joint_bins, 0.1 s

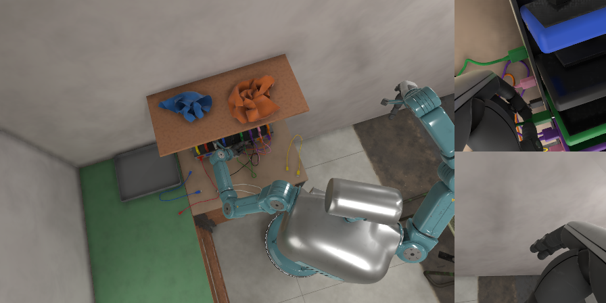R joints 136 6 -80 61 -90 102 -125, 471 -25 654, 0 0 -100, 100 0 0, 96, tips 15 -12 123, 21 106 124, 4 106 125. L joints -22 32 42 86 90 -73 110, 331 509 101, 89 -46 -4, 10 11 99, 0, tips 16 -41 104, 20 -52 107, 6 -45 62. Torso joints 406. Base. Camera -202 248 1653, 27 21 -94, 39 -92 -9

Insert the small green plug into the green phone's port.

128 128 128 129 128 128 128 255 128 128 128 128 128 128 128 128 128 128 129 128 128 128 128 128 0 128 128 128 128 128 128 128 128 128 128 128 128 128
